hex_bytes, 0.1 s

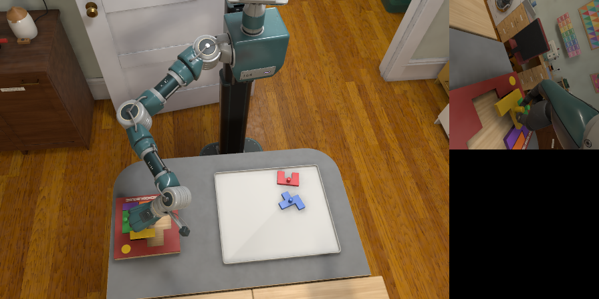R -252 1187 447, -27 92 28, -83 -7 -55, 4, tips 15 31 124, 16 57 126, 7 44 69, -10 40 61, -21 40 55. Base. Camera 1260, 2 85 53, 100 -3 0

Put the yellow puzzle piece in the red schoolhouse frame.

800800800800800800FFF800800800800800800800800800800800800800800800800800800
